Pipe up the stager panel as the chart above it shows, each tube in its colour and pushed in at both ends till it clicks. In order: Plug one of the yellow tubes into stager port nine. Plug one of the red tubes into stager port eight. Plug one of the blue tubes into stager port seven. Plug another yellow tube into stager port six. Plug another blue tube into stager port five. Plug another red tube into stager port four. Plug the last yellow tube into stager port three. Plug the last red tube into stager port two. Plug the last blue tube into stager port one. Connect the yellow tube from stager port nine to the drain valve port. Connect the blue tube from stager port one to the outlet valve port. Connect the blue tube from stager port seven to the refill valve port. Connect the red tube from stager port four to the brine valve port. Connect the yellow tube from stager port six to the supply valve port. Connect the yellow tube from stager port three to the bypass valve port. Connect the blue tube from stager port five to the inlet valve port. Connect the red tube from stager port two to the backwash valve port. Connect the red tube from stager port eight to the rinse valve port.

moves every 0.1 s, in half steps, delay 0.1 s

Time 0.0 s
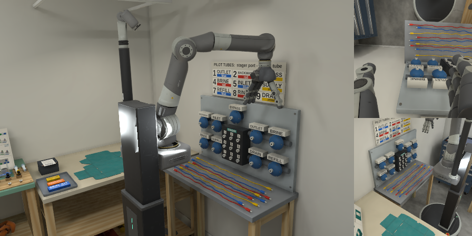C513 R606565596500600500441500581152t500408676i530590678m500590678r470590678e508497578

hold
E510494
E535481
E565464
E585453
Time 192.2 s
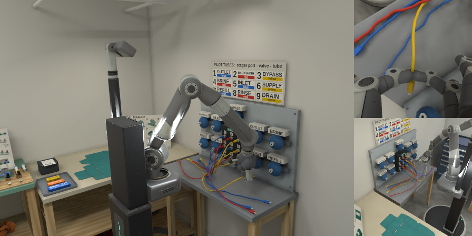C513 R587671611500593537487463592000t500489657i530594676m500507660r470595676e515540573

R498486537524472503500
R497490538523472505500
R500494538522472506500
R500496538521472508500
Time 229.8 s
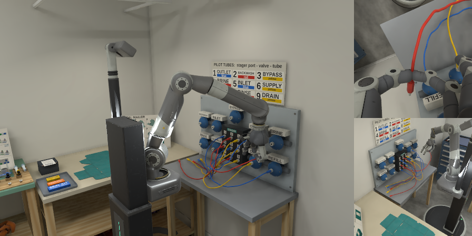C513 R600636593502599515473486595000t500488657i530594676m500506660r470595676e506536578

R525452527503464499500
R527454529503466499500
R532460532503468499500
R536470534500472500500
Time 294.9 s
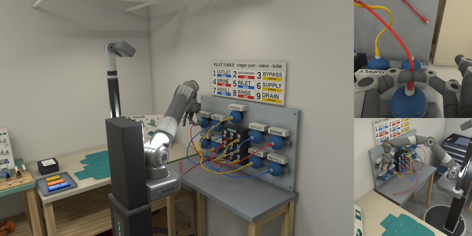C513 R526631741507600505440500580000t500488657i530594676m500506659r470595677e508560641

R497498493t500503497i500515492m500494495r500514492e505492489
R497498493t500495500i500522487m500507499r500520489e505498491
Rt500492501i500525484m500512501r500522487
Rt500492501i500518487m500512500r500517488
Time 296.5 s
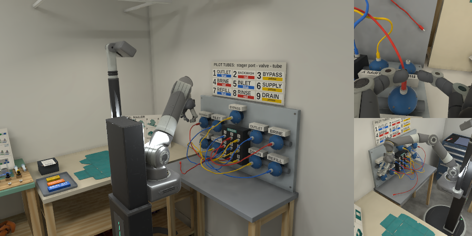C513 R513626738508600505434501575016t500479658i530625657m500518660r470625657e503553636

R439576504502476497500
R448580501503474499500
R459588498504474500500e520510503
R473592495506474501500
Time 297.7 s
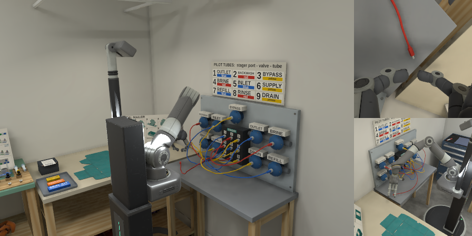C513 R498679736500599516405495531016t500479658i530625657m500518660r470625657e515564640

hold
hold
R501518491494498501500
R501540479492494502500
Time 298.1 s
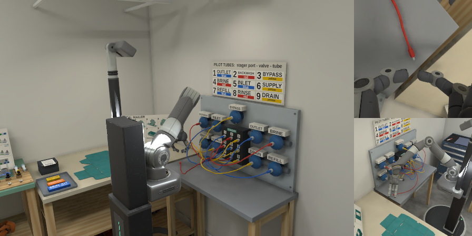C513 R498680735499599514405495531016t500479658i530625657m500518660r470625657e515564640

R500558469489492503500
R499566464486492503500
R498566473489492503500
R500560486494496501500e514536518
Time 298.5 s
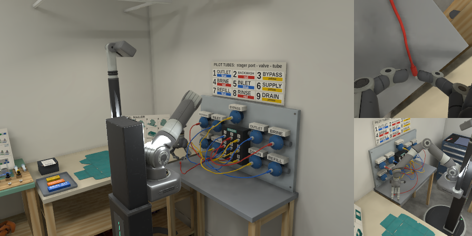C513 R498693729497600506404495526016t500479658i530625657m500518660r470625657e518569643

R499544494
R499528497500500500500
R498512499
Rt500500501
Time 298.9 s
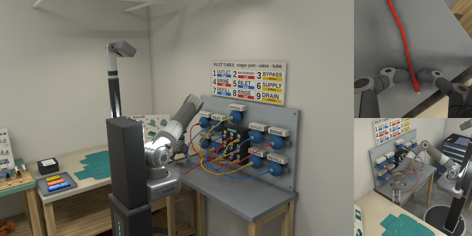C513 R498701727497600505403496525015t500480657i530625657m500518660r470625657e520575646

R500504500
Rt500500502
Rt500503501m500496500
Rt500504501m500495500
R499504502m500495500
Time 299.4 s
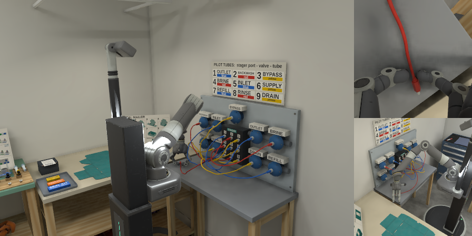C513 R498701727497600505403496525011t500482657i530625657m500516660r470625657e520575646

Rt500503501m500495500
Rt500503501m500495500
Rm500495500
Rt500503501m500495500
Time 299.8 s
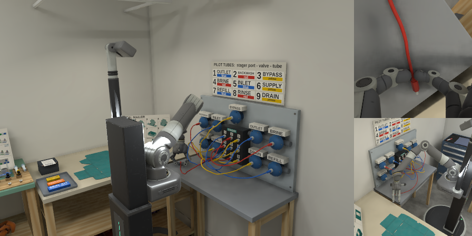C513 R498701728497600505403496525003t500485657i530625657m500511660r470625657e520575646

Rt500504501m500495500
Rm500494499
Rt500501499m500496498
Rt500506496i500495505m500487493r500495505
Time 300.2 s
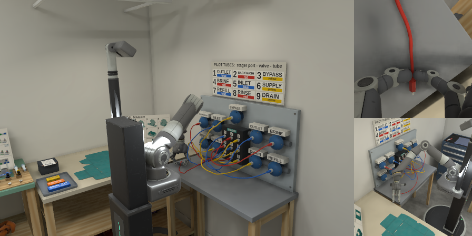C513 R498701728497600505403496525001t500486658i530625657m500510661r470625657e520575646

Rt500511493i500493506m500480487r500493506
R500506500t500513493i500493506m500479486r500493506
Ri500492506r500492506
Ri500492506r500492506
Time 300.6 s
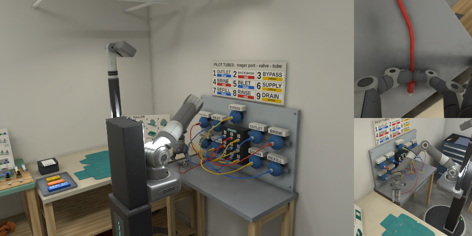C513 R498701728497600505403496525000t500487657i530618662m500506659r470618662e520575646

Ri500492506r500492506
Ri500492505r500492505
Ri500492505m500481488r500492505
R499500497i500492505r500492505
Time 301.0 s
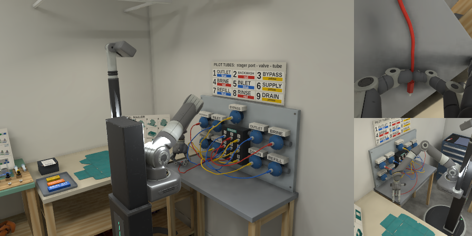C513 R497701728496600505403495525000t500488657i530614666m500506659r470609669e520575646

R501478498i500492505r500492505
R501450498t500512493i500492505r500493504
R502420504498508496500i500492505m500481487r500496502
R506406506496516495500i500492505
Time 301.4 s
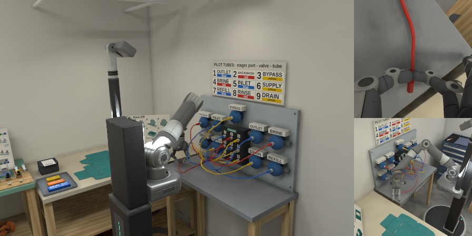C513 R498691728497600504404496527000t500488657i530605671m500506660r470600675e518570643

R508406510495524492500i500491504r500498501
R513412513493530489500i500494503
R515424514492532486500r500498501
R518440516492530483500i500498501
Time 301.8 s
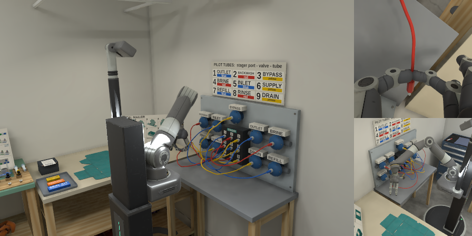C513 R501671730505600500412505547000t500488657i530597675m500506659r470598675e509561641

R522456518488528481500
R522468518487528480500r500499500
R522480518487528480500
R523490516488526478500i500499500r500499500
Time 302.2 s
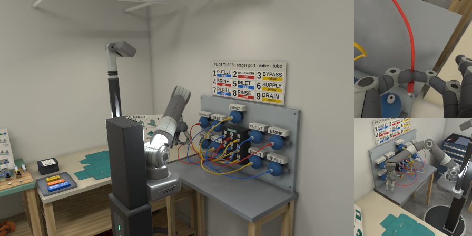C513 R506663734518598489426521564000t500488657i530595676m500506659r470596676e501564649

R519502512485524479500r500498501
R514512508482524480500
R515522509486518482500
R519526512488512485500r500499500
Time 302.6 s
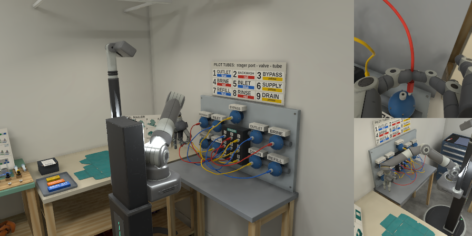C513 R510665736529592474442539572000t500488657i530594676m500506659r470595677e493574659

R527522514492508490500
R528518520
R519510512
R505504503
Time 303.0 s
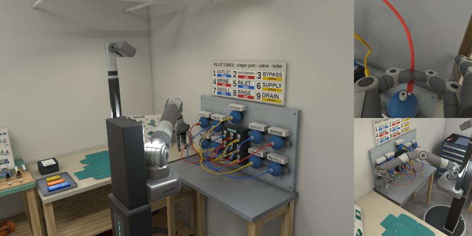C513 R515669739531590469447544572000t500488657i530594676m500506659r470594676e491582665

hold
R500500500
hold
hold
R518502494
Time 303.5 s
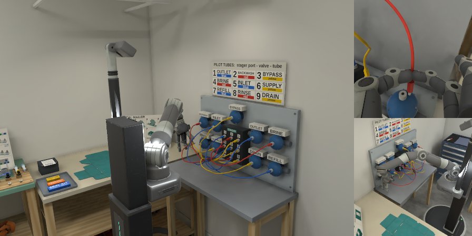C513 R515669739532590470446544572000t500488657i530594676m500506659r470594676e491582665

R532504489
R532504489
R521504492e519500495
R514504497
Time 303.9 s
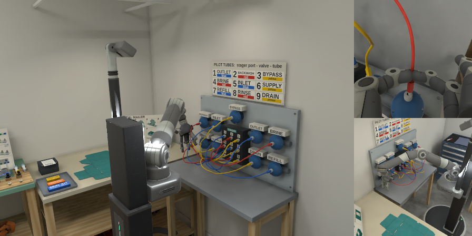C513 R521670737532590470447544572000t500488657i530594676m500506659r470594676e495582663

R512506500
R511506502
R510504504
R510498506
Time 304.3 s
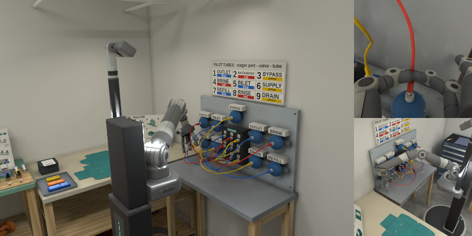C513 R523671738532590470447543572000t500488657i530594676m500506659r470594676e496583664

R510492506
R510492506
R514496508
R517500511
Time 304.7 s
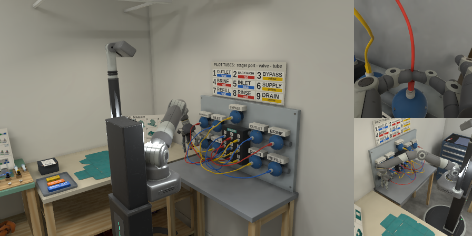C513 R525670739532590470446543572000t500488657i530594676m500506659r470594676e496585665

R519500512
R520500513
R521502511
hold
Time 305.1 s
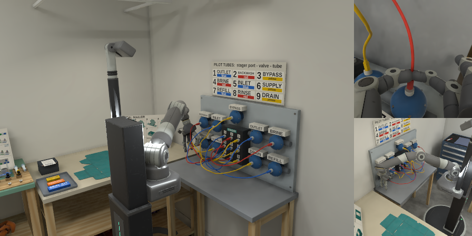C513 R527671741531590469446543572000t500488657i530594676m500506659r470594676e496588666

hold
hold
hold
R502498497i500501500r500501500
R494498491t500507495i500508496m500488491r500508496
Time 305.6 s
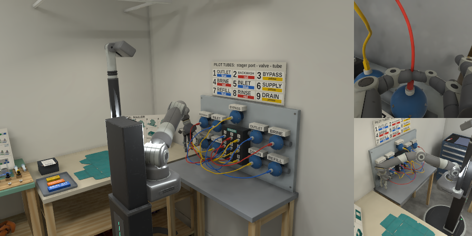C513 R527671741532590470447543572000t500488657i530594676m500506659r470594676e496586665

R495498492t500499499i500520489m500501497r500520489
R498498496t500492501i500522487m500511500r500520488
Rt500492501i500521486m500512501r500516490
R496500500t500492501i500514489m500510501r500515489
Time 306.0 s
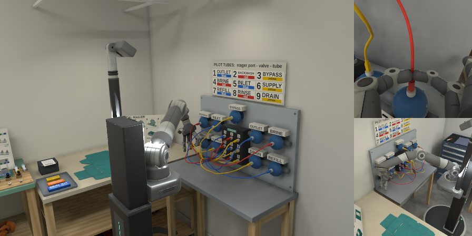C513 R526671739532590470447543573002t500486657i530611668m500511660r470610668e496585665

Rt500496501m500504501
Rt500499500
R500496500m500499500
R490476501
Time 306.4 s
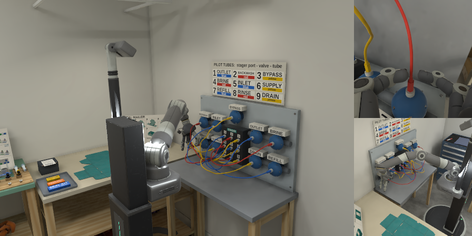C513 R525671739532590470447543572017t500479658i530624657m500519660r470624658e496585665

R474456508
R449456518498500499500
R430466522
R421470510499500497500
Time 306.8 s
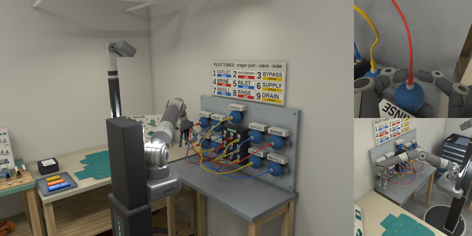C513 R519663741532590469447544572016t500479658i530625657m500518660r470624657e491584666

R421464491503500499500
R418456473508500503500
R423450462511500505500e500414446
R441442443512498507500e515404427
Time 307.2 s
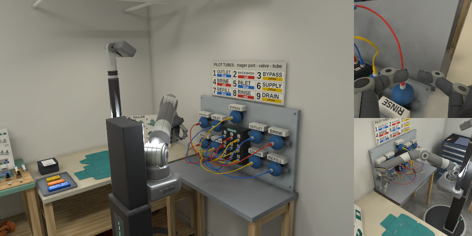C513 R499654739532591473446541574015t500480658i530625657m500518660r470624657e484570659

R465436427514498508500e521398409
R489436415514500508500
R508440411513502510500
R529442412512502512500
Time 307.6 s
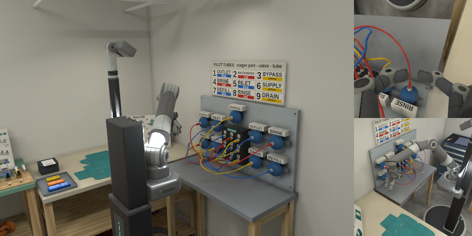C513 R492642725529594482444531577015t500480658i530625657m500518660r470624657e487553643

R544444414512500512500
R553448415511500509500
R554452416509502508500
R559456416506502509500
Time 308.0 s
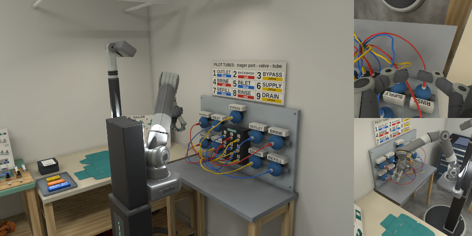C513 R500630706522597492442519579015t500480658i530625657m500518660r470624657e487537616

R562460416506500509500
R562464416509500508500
R563468414509500508500
R566470416509500508500
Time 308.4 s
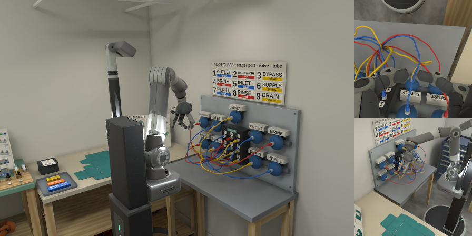C513 R515620685515599501441508580015t500480658i530625657m500518660r470624657e473529591

R568470420509502508500
R571472419509502508500
R573476420509500508500
R576480423509500508500
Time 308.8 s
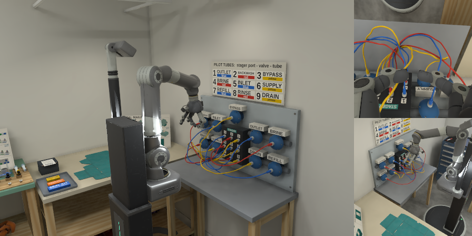C513 R528615669509599508441499581015t500480658i530625657m500518660r470624657e466528584

R580484425511502509500
R581490426511502509500
R584498429511500509500
R589502435511500509500
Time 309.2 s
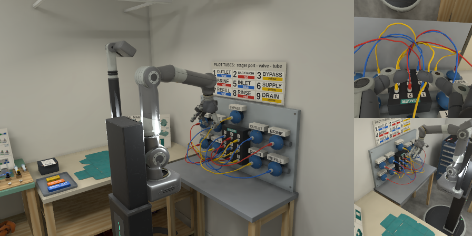C513 R546611652502598517442487580015t500480658i530625657m500518660r470624657e466528582

R594502443511500512500
R597502450510500511500
R601504454510500511500
R603510463508500510500
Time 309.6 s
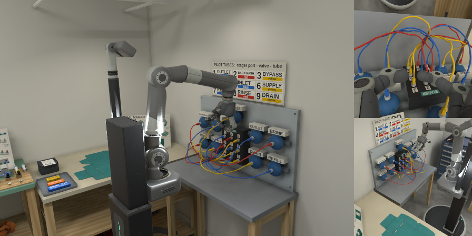C513 R566611639494596526443475578015t500480658i530625657m500518660r470624657e480529585

R600520472508500510500
R585534492506500506500
R568544512503500502500
R541544525
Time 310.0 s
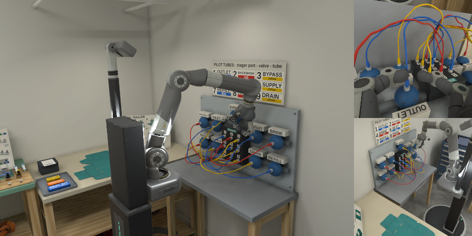C513 R590617634486594532445466576015t500480658i530625657m500518660r470624657e507536590

R521538527
R506520518
hold
hold
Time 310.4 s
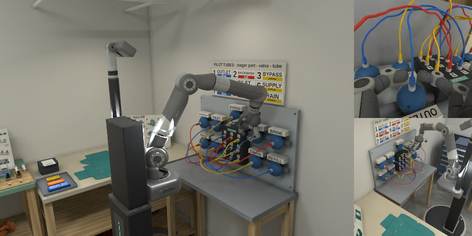C513 R594623638485594532445465576015t500480658i530625657m500518660r470624657e511538591

hold
R499502502
hold
R503504507
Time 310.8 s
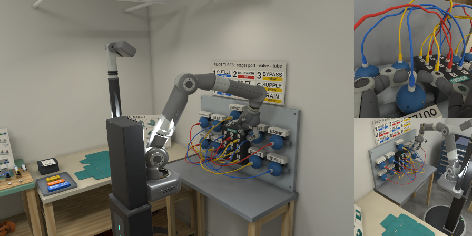C513 R594623638486594532445466576015t500480658i530625657m500518660r470624657e510538591

R509512515
R512522519
R507526516
R500522512
